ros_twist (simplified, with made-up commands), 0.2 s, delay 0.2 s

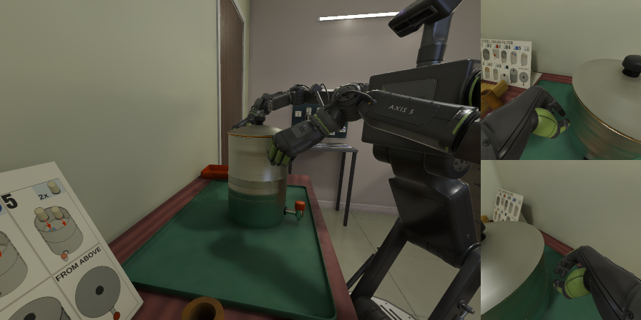R 523 -268 221, 7 54 -84, 99 -12 1, 8, tips 15 36 124, 24 59 126, 6 59 125, -10 40 66, -22 39 59. L 507 -10 224, 3 -56 -83, -100 -6 0, 0, tips 18 -35 125, 16 -58 125, 6 -43 74, -10 -40 66, -21 -39 59. Base. Camera 766 503 359, -28 -93 -23, -96 28 1

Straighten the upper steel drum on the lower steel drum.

right_twist: {linear: {x: -0.089, y: 0.007, z: 0.129}, angular: {x: -0.62, y: 0.00, z: 0.30}}
right_gripper: {position: 0.059}
right_thumb: {thumb_x: 0.000, thumb_y: 0.000, thumb_z: 0.000}
right_index: {index_x: 0.000, index_y: 0.000, index_z: 0.000}
right_middle: {middle_x: 0.000, middle_y: 0.012, middle_z: 0.000}
right_ring: {ring_x: 0.000, ring_y: 0.000, ring_z: 0.000}
right_little: {little_x: 0.000, little_y: 0.000, little_z: 0.000}
left_twist: {linear: {x: -0.039, y: 0.176, z: 0.070}, angular: {x: 0.39, y: -0.06, z: -0.14}}
left_gripper: {position: 0.039}
left_thumb: {thumb_x: 0.000, thumb_y: 0.000, thumb_z: 0.000}
left_index: {index_x: 0.000, index_y: 0.000, index_z: 0.000}
left_middle: {middle_x: 0.000, middle_y: 0.000, middle_z: 0.000}
left_ring: {ring_x: 0.000, ring_y: 0.000, ring_z: 0.000}
left_little: {little_x: 0.000, little_y: 0.000, little_z: 0.000}
cmd_vel: {linear: {x: 0.000, y: 0.000}, angular: {z: 0.00}}
